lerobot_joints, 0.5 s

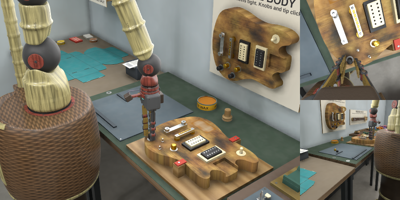R joints 31 1 47 113 1 19 -23, 352 -190 909, 0 0 -100, -14 -99 0, 29. Torso joints 288. Base. Camera -166 -1270 1695, 38 79 -47, 90 -44 -2
{"j1.pos": 30.8, "j2.pos": 0.5, "j3.pos": 46.7, "j4.pos": 113.3, "j5.pos": 0.5, "j6.pos": 19.4, "j7.pos": -23.1, "grip.pos": 22, "t1.pos": 287.5, "forward.pos": 0.0, "left.pos": 0.0, "turn_left.pos": 0.0}

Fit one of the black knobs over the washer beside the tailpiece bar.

{"j1.pos": 30.7, "j2.pos": -1.4, "j3.pos": 45.2, "j4.pos": 114.2, "j5.pos": 0.4, "j6.pos": 21.9, "j7.pos": -22.9, "grip.pos": 22, "t1.pos": 287.6, "forward.pos": 0.0, "left.pos": -0.1, "turn_left.pos": 0.0}
